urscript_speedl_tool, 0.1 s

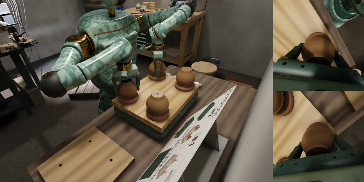R -75 440 625, 0 100 0, -96 0 -29, 97. L 89 440 820, -2 100 0, 0 0 100, 97. Base. Camera 568, -4 58 81, 100 7 0

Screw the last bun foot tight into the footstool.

speedl(in_tool([0.000, 0.003, 0.003, -0.01, 0.00, 2.07]), a=5) # right
rq_move(53) # right
speedl(in_tool([0.000, 0.000, 0.000, -0.03, 0.01, 2.09]), a=5) # left
rq_move(54) # left
set_base([0.000, 0.000, 0.00])
